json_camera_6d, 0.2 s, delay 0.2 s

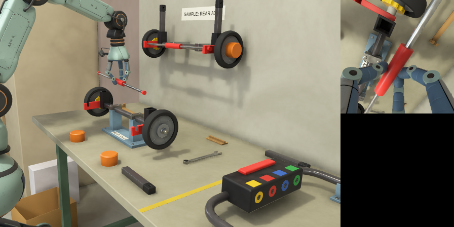R -214 -141 1354, 4 95 31, 84 -20 51, 11, tips 0 -25 147, 7 5 142, -3 5 145. Base. Camera 422, 2 -97 -25
{"arm": {"position": [-0.214, -0.141, 1.354], "rotation": [-0.542, -0.240, 0.805, 0.840, -0.198, 0.506], "gripper": 0.011, "thumb": [0.000, -0.025, 0.147], "index": [0.007, 0.005, 0.142], "middle": [-0.003, 0.005, 0.145]}, "base": [0.000, 0.000, 0.000]}

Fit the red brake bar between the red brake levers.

{"arm": {"position": [-0.227, -0.129, 1.259], "rotation": [-0.568, -0.234, 0.789, 0.823, -0.163, 0.544], "gripper": 0.014, "thumb": [0.001, 0.004, 0.131], "index": [-0.014, -0.008, 0.125], "middle": [0.014, -0.020, 0.126]}, "base": [0.000, 0.000, 0.000]}
